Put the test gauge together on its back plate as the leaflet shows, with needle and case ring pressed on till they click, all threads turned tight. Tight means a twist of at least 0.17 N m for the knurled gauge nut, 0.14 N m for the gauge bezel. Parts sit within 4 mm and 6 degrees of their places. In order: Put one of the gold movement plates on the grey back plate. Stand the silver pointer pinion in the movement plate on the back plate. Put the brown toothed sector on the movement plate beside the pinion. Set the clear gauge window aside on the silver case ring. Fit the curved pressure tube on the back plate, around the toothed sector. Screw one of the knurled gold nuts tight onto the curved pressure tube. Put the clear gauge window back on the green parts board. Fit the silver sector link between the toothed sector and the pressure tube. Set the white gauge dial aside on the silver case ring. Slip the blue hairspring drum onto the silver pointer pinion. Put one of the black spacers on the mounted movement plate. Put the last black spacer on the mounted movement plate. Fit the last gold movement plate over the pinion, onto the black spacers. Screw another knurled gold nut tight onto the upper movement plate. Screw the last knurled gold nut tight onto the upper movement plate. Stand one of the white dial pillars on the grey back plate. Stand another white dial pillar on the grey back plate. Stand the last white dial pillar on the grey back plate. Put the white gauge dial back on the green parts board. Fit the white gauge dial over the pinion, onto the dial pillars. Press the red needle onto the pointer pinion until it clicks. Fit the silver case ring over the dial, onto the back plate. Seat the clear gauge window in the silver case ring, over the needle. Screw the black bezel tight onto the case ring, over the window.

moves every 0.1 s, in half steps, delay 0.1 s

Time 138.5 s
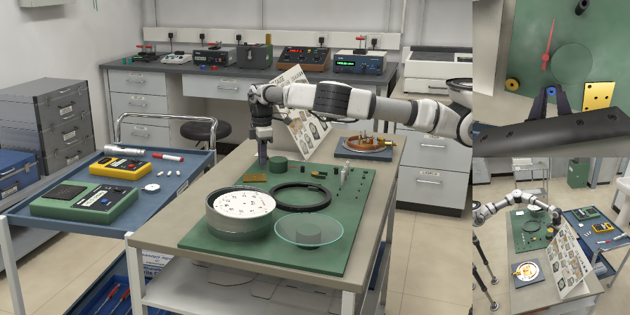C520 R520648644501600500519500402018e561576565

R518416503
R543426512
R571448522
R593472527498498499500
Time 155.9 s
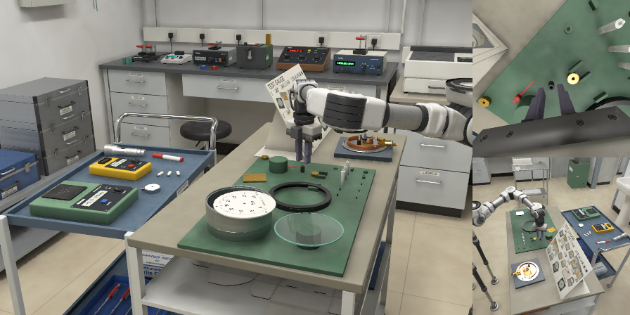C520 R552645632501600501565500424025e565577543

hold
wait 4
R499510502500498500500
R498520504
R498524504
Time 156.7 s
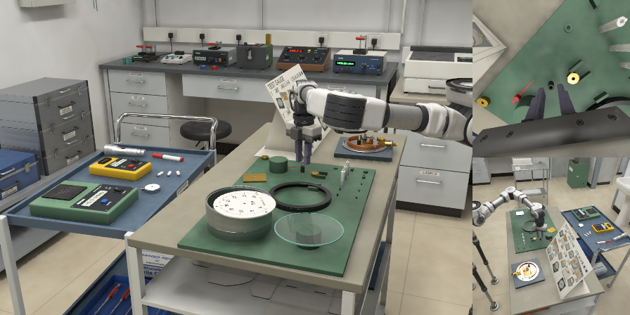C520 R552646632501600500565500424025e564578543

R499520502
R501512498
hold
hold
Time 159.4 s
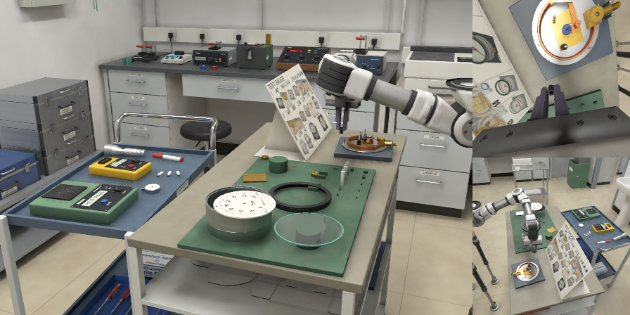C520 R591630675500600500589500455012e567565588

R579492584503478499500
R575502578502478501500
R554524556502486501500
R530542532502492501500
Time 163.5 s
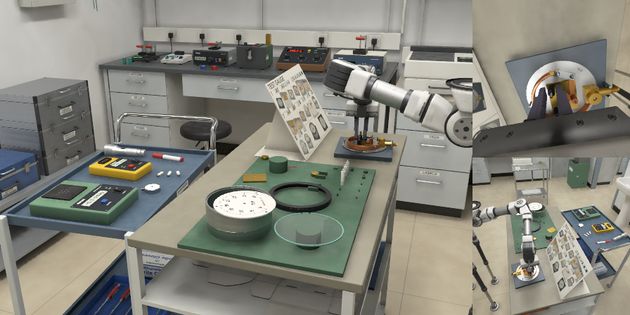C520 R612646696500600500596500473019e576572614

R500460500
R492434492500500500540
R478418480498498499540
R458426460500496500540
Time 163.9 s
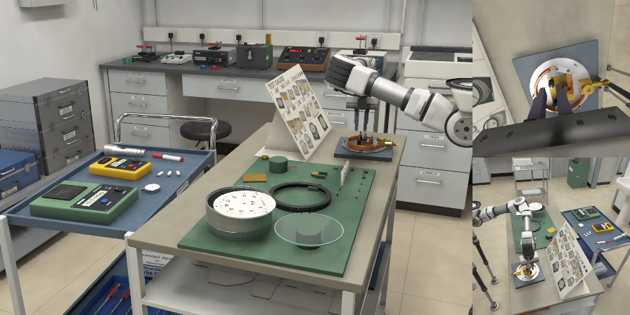C520 R611637695500600500596500473022e576568613

R440452442500494500540e467490429
R426476429498494499540e457516418
R420488427498492499500e459518413
R419492426500492500500
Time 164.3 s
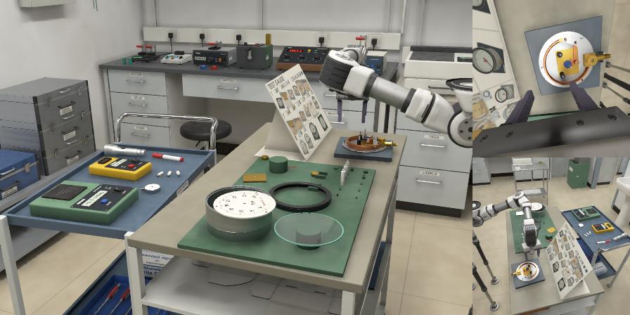C520 R598627683501600500597499477077e571566600

R421492425500492500500
R421492425498492499500
R420492427498492499500
R418496428500492500500
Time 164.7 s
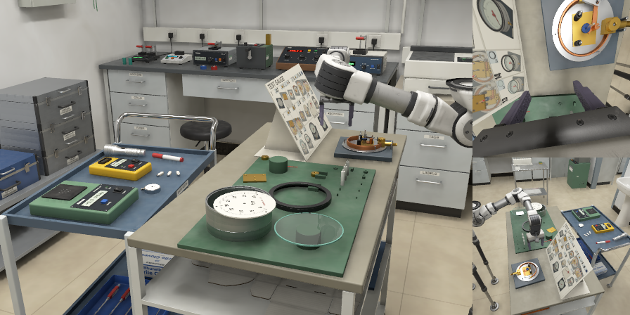C520 R582625667501600500598499483083e565566581

R417498430500492500500
R416502431499494502500
R415504433499494502500
R413506434498492499500
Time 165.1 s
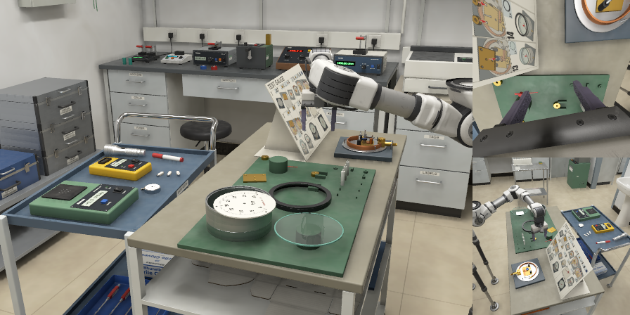C520 R564625653500600500599500487083e564567564

R412510436498492499500
R411514438500492500500
R410518440500492500500
R409520444499492502500
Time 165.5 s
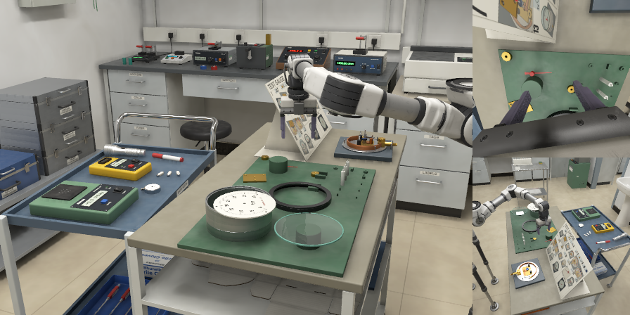C520 R546627639501600500600499493083e564569552

R408522445499492502500
R407524447500492500500
R407526447500492500500
R414536452501494503500
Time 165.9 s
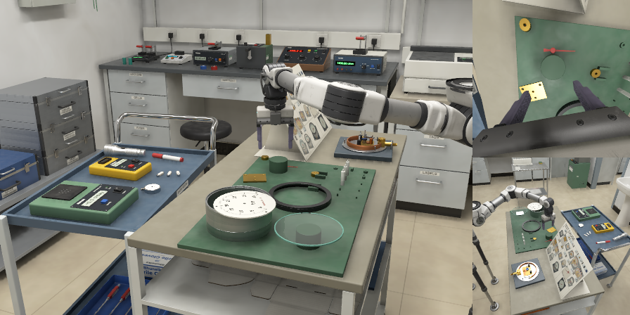C520 R527632628501600500600499499083e564573547

R425554457501494503500
R446566468
R470566483500498500500
R489548495
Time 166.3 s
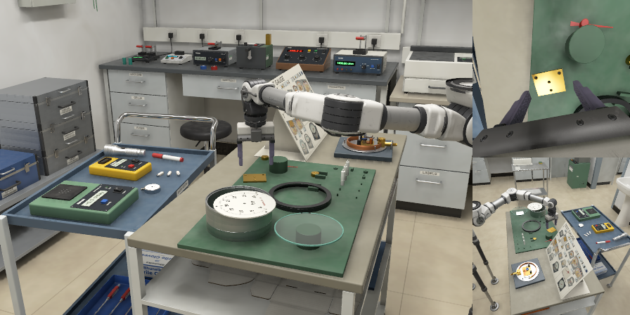C520 R513644620501600500600499502083e564580545

R497524501
hold
R502500501
hold
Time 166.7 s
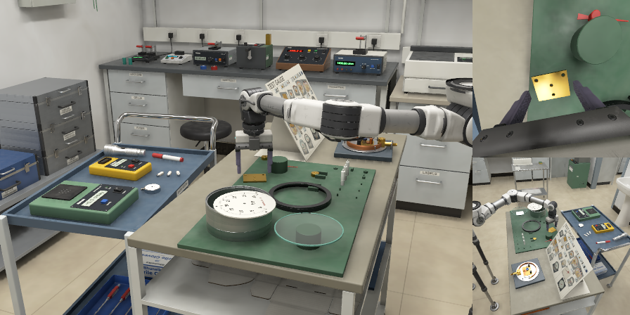C520 R513648620501600500600499502083e563583545

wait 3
R500508500
R498516499501500503500
R500522500
R500522500
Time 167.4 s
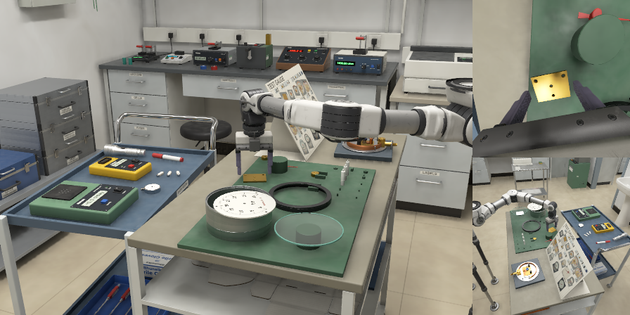C520 R513650620500600500600500502083e563584545

hold
hold
hold
R501500498500500500460
R500500500500500500460
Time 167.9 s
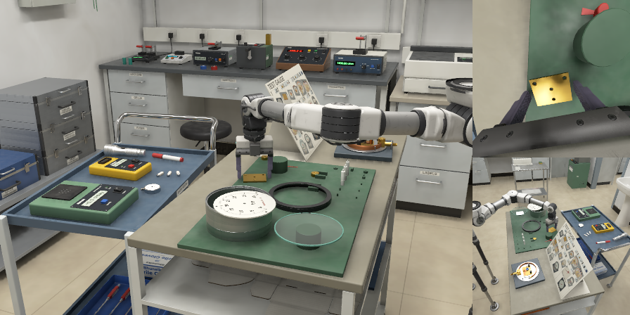C520 R513653620499600501600501502083e563585545

R500500500500500500460
R500500500500500500460
R500500500500500500490
R500500500500500500490
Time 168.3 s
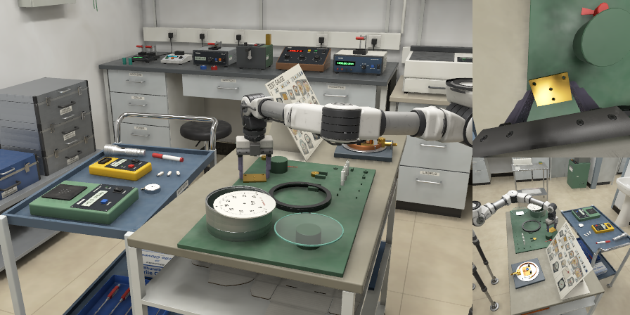C520 R513653620499600501600501502071e563585544

R500496500500500500490
R500486500
R500466500500500500490
R504444502500498500460
R504456502500498500460
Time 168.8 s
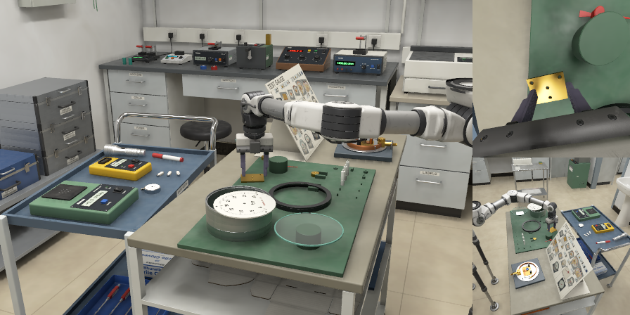C520 R513649620499600501600501502056e563584544

R502482501500500500460
R500502500498500499472
hold
hold
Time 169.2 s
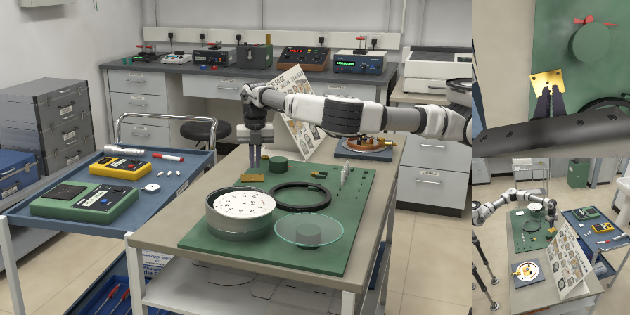C520 R513644620499600500600501503000e564581545

R492520499500502500540
R484536497501502498540
R486532496499502497540
R494510499500502500540
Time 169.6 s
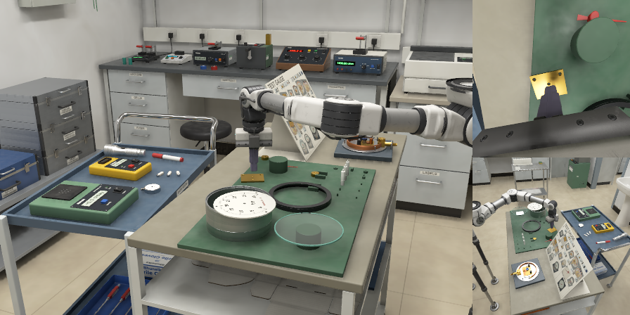C520 R512648620500600500600500502000e563583546

R500500500500500500540
R501500498500500500540
R500500500500500500540
R500500500500500500536
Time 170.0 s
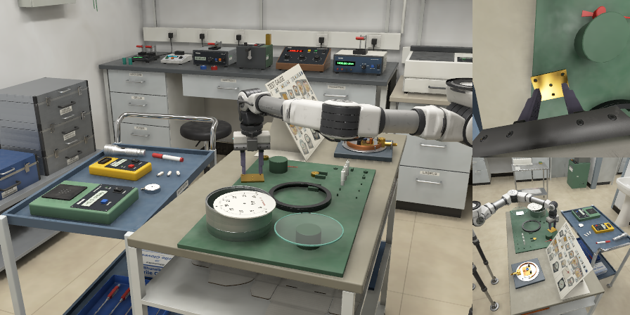C520 R511649619501600500600499502048e563584546

hold
hold
hold
R501508503
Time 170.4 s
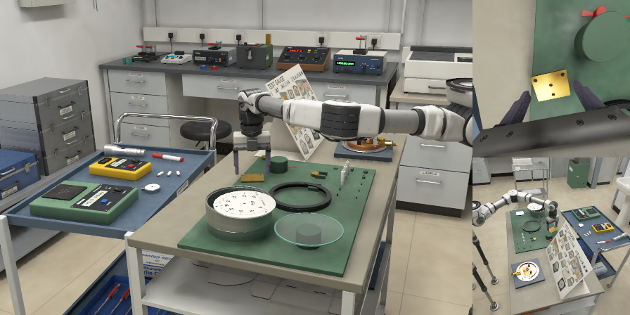C520 R511649619501600500600499502084e563584546

R501516503
R499522502
R500520500
R500512500
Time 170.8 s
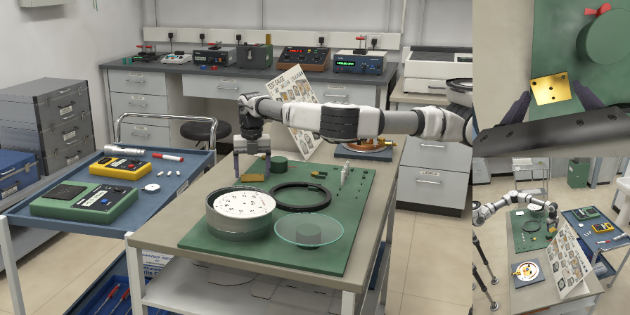C520 R511652620501600500600499502084e563585546

hold
hold
R500500500500498500460
R500500500500498500460
R500500500500500500460
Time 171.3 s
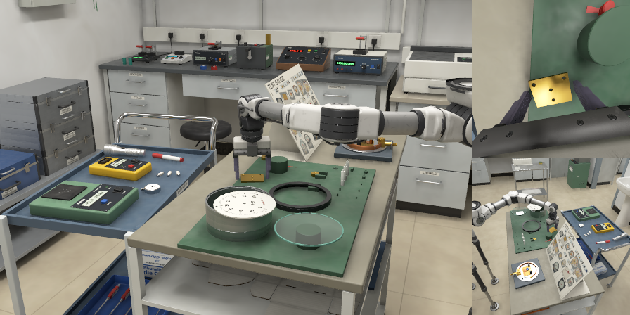C520 R511653620501600500600499502084e562586546

hold
hold
R500500500500500500460
R500500500500500500490
